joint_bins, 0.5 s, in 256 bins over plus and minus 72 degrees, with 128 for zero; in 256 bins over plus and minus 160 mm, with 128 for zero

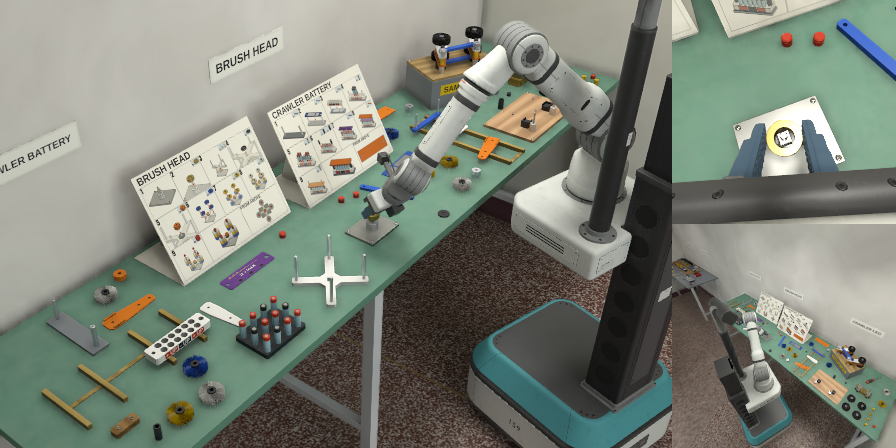R joints -76 41 103 -61 44 125, 329 523 59, 63 0 -78, 0 -100 0, 34. Torso joints 416. Base. Camera -1015 1604 1239, 66 -48 -58, -58 -81 0

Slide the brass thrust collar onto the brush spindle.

128 131 128 126 127 131 66 128 128 128 128
